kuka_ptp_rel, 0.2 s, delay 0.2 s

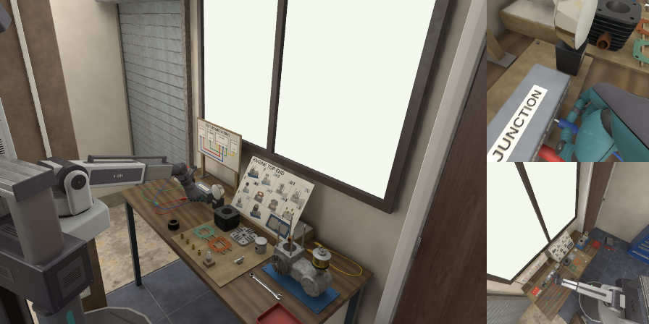R joints 7 71 162 156 58 -50, 729 -145 793, 54 16 -83, -37 -83 -41, 0, tips 18 36 104, 20 58 104, 7 33 70, -8 29 64, -17 31 57. Torso joints 706. Base. Camera -615 -978 1729, 84 35 -40, 40 -92 4

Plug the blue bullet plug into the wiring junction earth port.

PTP_REL {A1 -0.10, A2 0.13, A3 2.0, A4 -0.06, A5 0.93, A6 0.63}
SET_thumb({thumb_x 0.1, thumb_y 1.9, thumb_z -1.8})
SET_index({index_x 0.2, index_y -1.4, index_z -1.1})
SET_middle({middle_x 0.1, middle_y -0.1, middle_z -1.0})
